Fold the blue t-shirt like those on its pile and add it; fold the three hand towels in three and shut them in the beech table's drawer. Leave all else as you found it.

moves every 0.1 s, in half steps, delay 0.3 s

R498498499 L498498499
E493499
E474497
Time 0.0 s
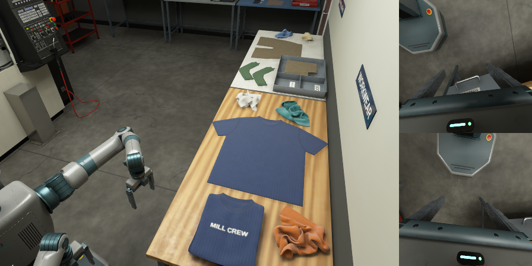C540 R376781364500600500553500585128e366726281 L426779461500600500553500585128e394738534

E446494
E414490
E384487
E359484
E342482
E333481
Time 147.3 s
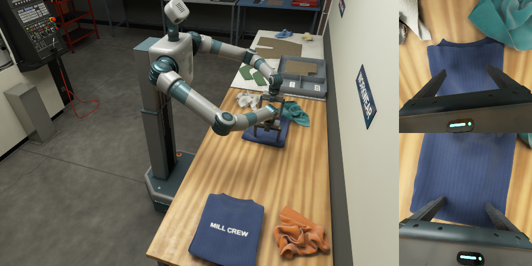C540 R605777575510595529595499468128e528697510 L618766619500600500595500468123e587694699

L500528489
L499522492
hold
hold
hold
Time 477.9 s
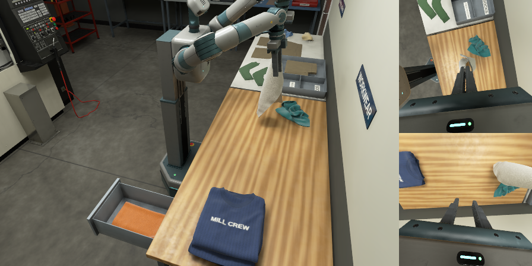C540 R596652548519598494549496587042e509603518 L613641623514597521591496458004e591586694

R496510501494478489500 L513494494514530493500e472486467
R498510501494480489500 L514496493514530491500e476488472
R497510503494480489500 L514496493511530488500e482492479
R496510501494480489500 L516496492509530484500e488496485
R497510503494480489500 L516494490509530482500e490496489
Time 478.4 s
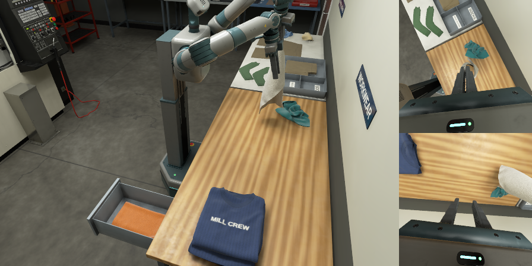C540 R596655548527596494534496594042e504607514 L615640621523593528579499438004e585583687

R497510503494480489500 L515494488509530482500e490496489
R497510503494480489500 L514494487509530482500e490496491
R497512503494478489500 L516494486509530482500e491496493
R497512503494478489500 L516494486509532482500
R498512505496478489503 L516494486509532482500
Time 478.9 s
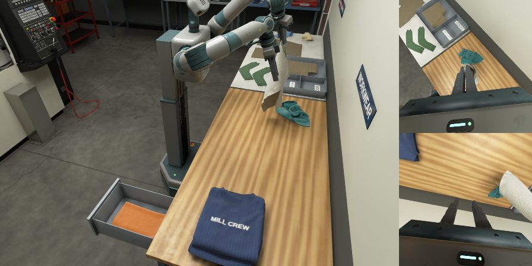C540 R595657548536593495519498598042e499612510 L619639618541587528561496421004e581580685

R498512507498480488500 L514494487509530482500
R499512509501482485500 L514494487509530482500
R499512509505482483500 L514494485509530482500
R500512511507480483500 L514494485509530482500
R500512511507480483500 L514494485508530480500e493494505
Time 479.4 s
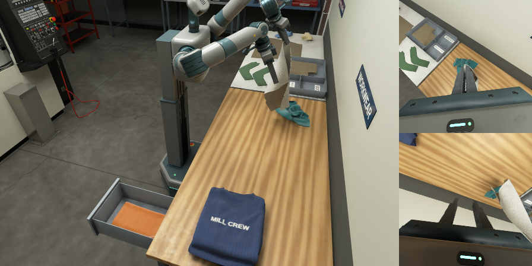C540 R595660548544590498505500600045e495616507 L623639615555580523544495410004e580579685

R500514511505480483500 L512494487508530480500e494494506
R500514513505482483500 L512494487509532482500e496494508
R500514513505482483500 L513494489509530482500
R500514513507480483500 L512494487506530481500
R500514513506480481500 L512494487502530480500
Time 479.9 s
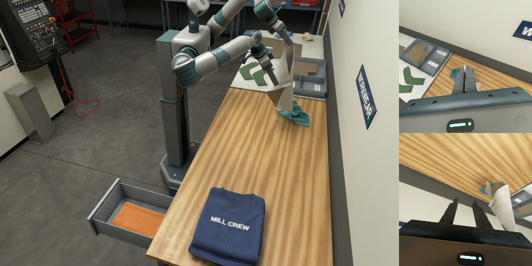C540 R595664549554583509489496599045e487626502 L626638611571569513520498402004e578577687

R500516513507480483500 L512494485498530482500
R501514515504482482500 L512492485495530480500
R500516517505480483500 L511494488493530481500
R500516517505480483500 L511494488493532481500
R499516515505480483500 L508496487493532481500
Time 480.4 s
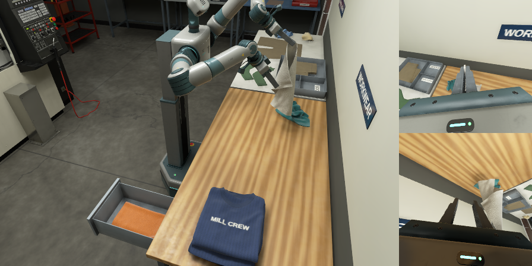C540 R596667551562576520476494597045e481633499 L629637608580560500501499400004e579576690

R501516515507482483503 L508496487493532481500e516504533
R499516515507482483500 L507496485493530481500
R500518517507482483500 L508496487493530481500
R500518517504480482500 L506496487493530481500
R500518517504480482500 L506498487493530481500
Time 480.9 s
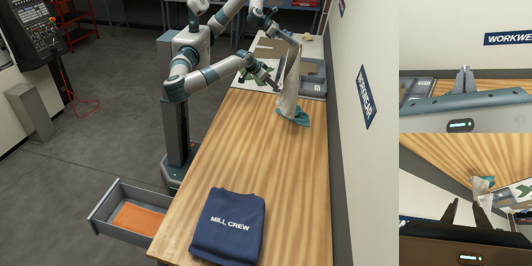C540 R596671554567567532462494592048e476640498 L632637604585548478478496403004e582577698

R500518519505480483500 L507498489493530481500
R500518519505482483500 L507498489493530481500
R500518519505482483500 L505498490493532481500
R500518517505482483500 L503496490493530481500
R500516517506484485500 L502498493494526483500
